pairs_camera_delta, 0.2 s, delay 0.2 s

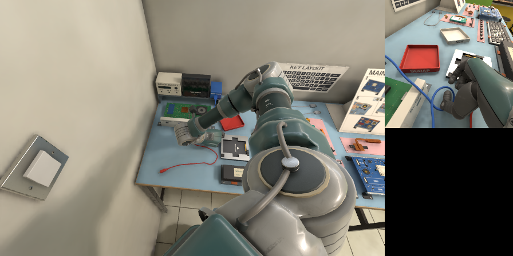R 98 32 822, 11 8 99, 99 8 -11, 7, tips 17 31 106, 18 63 108, 7 44 74, -10 40 66, -22 39 59. Base. Head -42 55. Camera 720, 0 -57 -82

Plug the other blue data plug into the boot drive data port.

position x=+0 y=+1 z=+6 grip=-5 thumb thumb_x=+0 thumb_y=+4 thumb_z=+0 index index_x=+1 index_y=-5 index_z=+0 middle middle_x=+0 middle_y=+0 middle_z=+0 ring ring_x=+0 ring_y=+0 ring_z=+0 little little_x=+0 little_y=+0 little_z=+0 | base forward=+0 left=+0 turn_left=+0.0
